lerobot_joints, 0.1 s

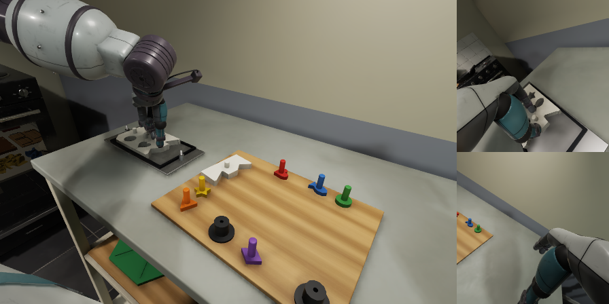R joints 10 66 83 126 80 -114 25, 383 -623 231, 1 0 -100, 94 -34 0, 119, tips 21 -14 152, 30 130 154, 6 130 155. L joints 146 31 -108 116 75 -102 134, 700 85 44, 3 0 -100, -61 -79 -1, 15, tips 21 -32 153, 23 -81 155, 9 -54 91. Torso joints 278. Camera 175 -281 362, 83 24 -51, 29 -96 3
{"right_j1.pos": 9.8, "right_j2.pos": 66.4, "right_j3.pos": 83.4, "right_j4.pos": 126.0, "right_j5.pos": 79.9, "right_j6.pos": -114.2, "right_j7.pos": 25.0, "right_grip.pos": 100, "right_thumb_x.pos": 21.3, "right_thumb_y.pos": -13.6, "right_thumb_z.pos": 151.9, "right_index_x.pos": 29.9, "right_index_y.pos": 129.6, "right_index_z.pos": 153.6, "right_middle_x.pos": 5.8, "right_middle_y.pos": 130.3, "right_middle_z.pos": 154.5, "left_j1.pos": 146.2, "left_j2.pos": 30.8, "left_j3.pos": -107.8, "left_j4.pos": 116.1, "left_j5.pos": 74.6, "left_j6.pos": -102.1, "left_j7.pos": 134.1, "left_grip.pos": 13, "left_thumb_x.pos": 21.4, "left_thumb_y.pos": -31.8, "left_thumb_z.pos": 153.3, "left_index_x.pos": 23.1, "left_index_y.pos": -81.2, "left_index_z.pos": 155.0, "left_middle_x.pos": 8.9, "left_middle_y.pos": -53.8, "left_middle_z.pos": 91.3, "t1.pos": 278.4}

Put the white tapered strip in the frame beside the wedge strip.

{"right_j1.pos": 9.8, "right_j2.pos": 66.3, "right_j3.pos": 83.4, "right_j4.pos": 126.0, "right_j5.pos": 79.9, "right_j6.pos": -114.2, "right_j7.pos": 24.9, "right_grip.pos": 100, "right_thumb_x.pos": 21.2, "right_thumb_y.pos": -13.5, "right_thumb_z.pos": 151.9, "right_index_x.pos": 30.0, "right_index_y.pos": 129.5, "right_index_z.pos": 153.6, "right_middle_x.pos": 5.7, "right_middle_y.pos": 130.2, "right_middle_z.pos": 154.5, "left_j1.pos": 147.2, "left_j2.pos": 30.8, "left_j3.pos": -106.5, "left_j4.pos": 115.8, "left_j5.pos": 75.9, "left_j6.pos": -103.1, "left_j7.pos": 133.3, "left_grip.pos": 11, "left_thumb_x.pos": 21.3, "left_thumb_y.pos": -34.2, "left_thumb_z.pos": 153.2, "left_index_x.pos": 23.0, "left_index_y.pos": -81.3, "left_index_z.pos": 155.0, "left_middle_x.pos": 8.8, "left_middle_y.pos": -54.0, "left_middle_z.pos": 91.8, "t1.pos": 278.5}
